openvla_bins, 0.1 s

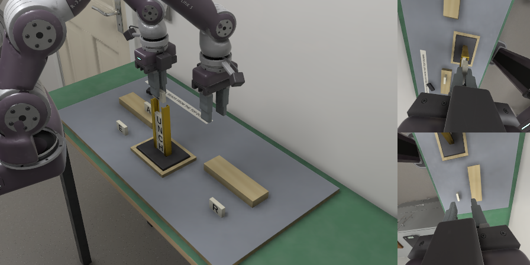R 35 -47 1103, -1 81 59, 77 -37 52, 35. L -105 -110 1227, 1 80 59, -77 38 -50, 10. Base. Camera 871, 0 -81 -59

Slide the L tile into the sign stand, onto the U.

128 128 128 128 128 128 95 128 128 128 128 128 128 0 128 128 128
